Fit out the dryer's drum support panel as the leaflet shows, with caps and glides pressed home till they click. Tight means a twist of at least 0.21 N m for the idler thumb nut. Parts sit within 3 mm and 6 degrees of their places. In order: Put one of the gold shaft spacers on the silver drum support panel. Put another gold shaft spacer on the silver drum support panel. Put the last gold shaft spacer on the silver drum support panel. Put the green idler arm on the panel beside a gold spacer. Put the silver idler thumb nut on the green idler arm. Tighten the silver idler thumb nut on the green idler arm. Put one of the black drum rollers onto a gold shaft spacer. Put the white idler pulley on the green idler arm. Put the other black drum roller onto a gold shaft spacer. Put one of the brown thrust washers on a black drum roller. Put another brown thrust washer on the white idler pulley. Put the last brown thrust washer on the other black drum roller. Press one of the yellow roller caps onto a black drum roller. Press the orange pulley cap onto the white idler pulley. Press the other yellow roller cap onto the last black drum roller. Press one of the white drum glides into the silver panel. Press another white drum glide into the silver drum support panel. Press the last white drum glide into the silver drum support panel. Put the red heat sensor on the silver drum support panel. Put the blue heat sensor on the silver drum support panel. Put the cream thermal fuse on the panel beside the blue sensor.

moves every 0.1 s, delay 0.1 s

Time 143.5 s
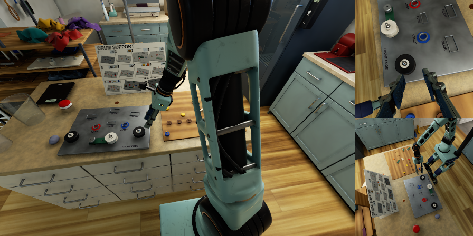C548 R465627362453588493486500599042e508509299

R539502523
R535503521
R529505517
R522508513
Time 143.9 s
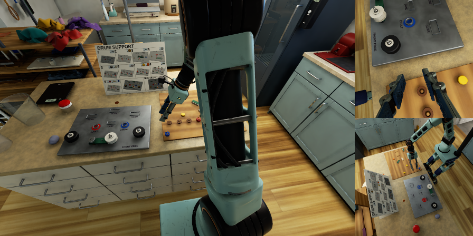C548 R482628372453588493486500599042e511512306

R514509508
R506509504
R502506501
hold
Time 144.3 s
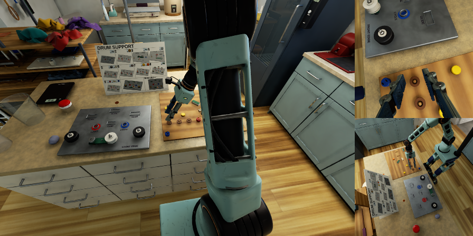C548 R487632375453588493486500599042e513515311

hold
hold
R500504499
R500508498
R500513497
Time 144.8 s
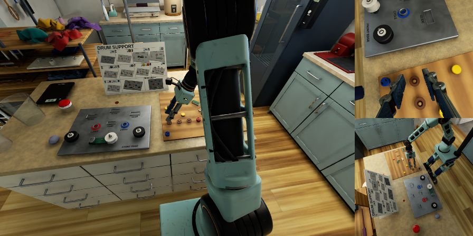C548 R487633374453588493486500599042e513516312

R500517497
R500517498
R500514499
R500509500
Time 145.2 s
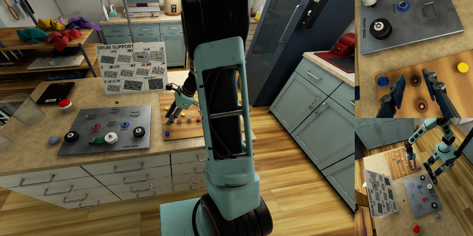C548 R487639373453588493486500599042e512518315

R500505500
hold
hold
R500500500500500500481
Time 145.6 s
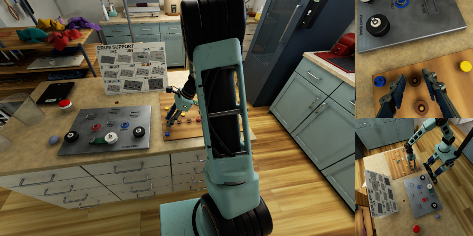C548 R487642373453588493486500599042e512519316

hold
hold
hold
hold
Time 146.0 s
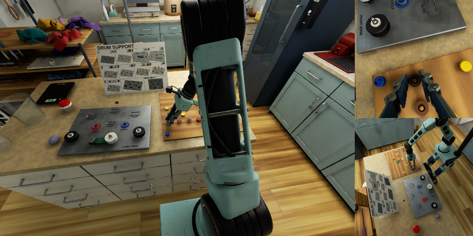C548 R487642373453588493486500599027e512519316

hold
R500491500500500500494
R497481499
R484475496
R468473493
